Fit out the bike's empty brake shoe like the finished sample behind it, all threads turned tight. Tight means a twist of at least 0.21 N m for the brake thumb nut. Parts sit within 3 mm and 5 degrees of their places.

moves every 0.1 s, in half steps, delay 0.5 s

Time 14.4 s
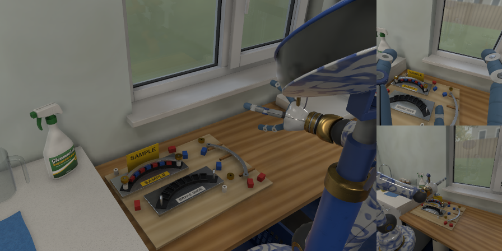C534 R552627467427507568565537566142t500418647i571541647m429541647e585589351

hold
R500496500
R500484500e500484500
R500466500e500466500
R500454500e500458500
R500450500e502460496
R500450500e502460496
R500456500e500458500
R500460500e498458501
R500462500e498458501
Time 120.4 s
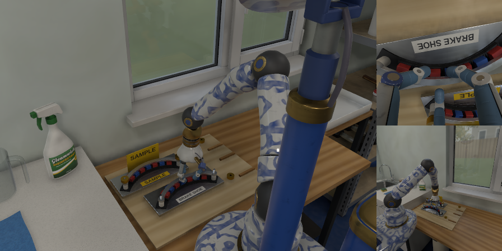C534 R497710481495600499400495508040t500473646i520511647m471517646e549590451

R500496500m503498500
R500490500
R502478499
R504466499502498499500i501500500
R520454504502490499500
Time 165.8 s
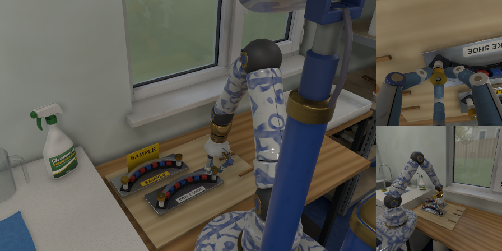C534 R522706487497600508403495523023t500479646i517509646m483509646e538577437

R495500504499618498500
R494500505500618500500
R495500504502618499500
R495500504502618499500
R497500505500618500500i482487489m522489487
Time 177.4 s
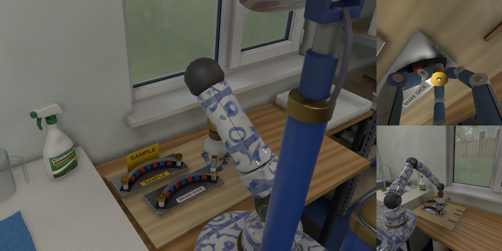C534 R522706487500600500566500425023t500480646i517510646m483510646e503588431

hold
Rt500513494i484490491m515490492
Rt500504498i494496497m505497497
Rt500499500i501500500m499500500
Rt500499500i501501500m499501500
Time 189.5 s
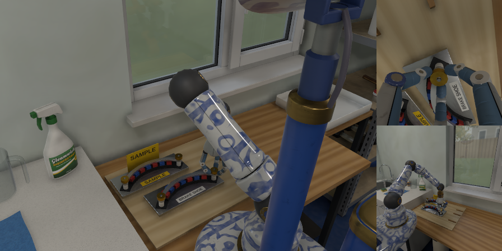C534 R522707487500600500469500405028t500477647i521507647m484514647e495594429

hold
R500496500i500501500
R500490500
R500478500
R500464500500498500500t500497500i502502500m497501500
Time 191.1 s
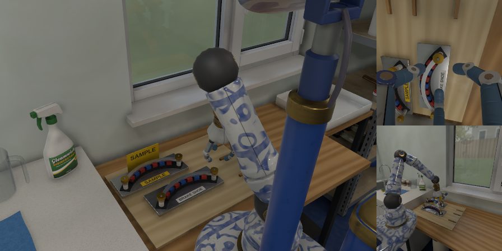C534 R523684482496598517523518404054t500465646i530517647m470517647e511572409

R499496498502496499500
hold
R501500502
hold
hold
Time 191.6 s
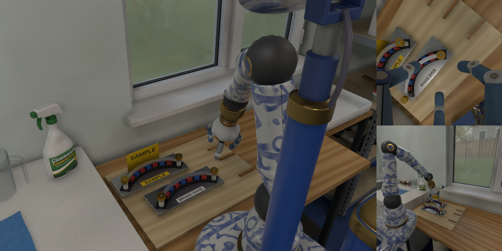C534 R524673477491594533569530434072t500456646i538522647m462522647e534561395

hold
hold
hold
hold
hold
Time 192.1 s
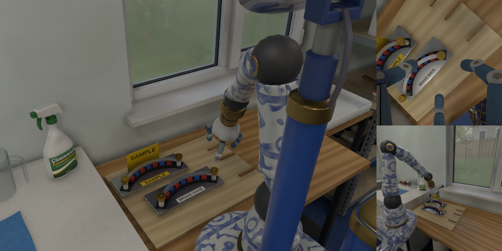C534 R524673477491594533570530435080t500452646i541524647m459524647e536561395

hold
hold
hold
hold
hold
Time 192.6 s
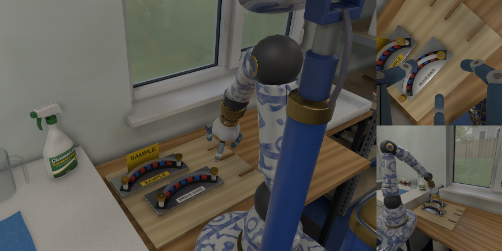C534 R524673477491594533570530435080t500452646i541524647m458524647e535561395

hold
hold
hold
hold
hold
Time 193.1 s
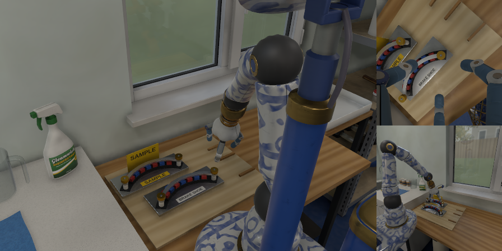C534 R524673477491594533570530435080t500452646i541524647m458524647e535561395

done
